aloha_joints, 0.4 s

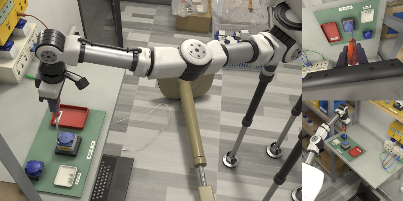R joints -15 101 75 29 -81 -97 8, 970 0 263, 16 -2 -99, 37 93 4, 22. Torso joints 680. Base. Camera 883 662 1066, -18 -59 -79, -96 29 0
[-0.258, 1.759, 1.317, 0.502, -1.421, -1.695, 0.142, 0.20, 0.680, 0.000, 0.000, 0.000]

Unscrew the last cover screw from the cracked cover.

[-0.271, 1.761, 1.337, 0.533, -1.440, -1.693, 1.032, 0.00, 0.681, 0.000, 0.000, 0.000]
